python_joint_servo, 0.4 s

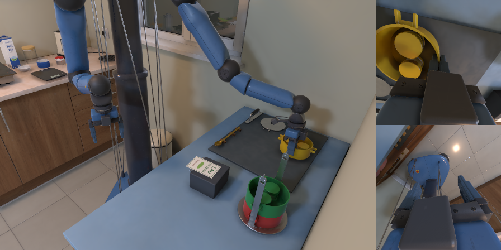R joints -14 -25 134 0 -109 14, 270 -169 139, 0 0 -100, 0 -100 0, 94. L joints 39 34 49 1 -77 -12, 523 566 56, 9 5 -99, 46 -89 0, 7. Torso joints 793. Base. Camera 1140 -186 716, -78 32 -53, 37 93 3
right.servo_j([-0.237, -0.428, 2.338, 0.000, -1.909, 0.237])
right.gripper.move(0.094)
left.servo_j([0.678, 0.585, 0.861, 0.022, -1.345, -0.201])
left.gripper.move(0.007)
torso.move(0.793)
base.move(0.000, 0.000, 0.000)

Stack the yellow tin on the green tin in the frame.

right.servo_j([-0.239, -0.428, 2.337, 0.000, -1.909, 0.239])
left.servo_j([0.626, 0.532, 1.112, 0.012, -1.539, -0.179])
left.gripper.move(0.000)
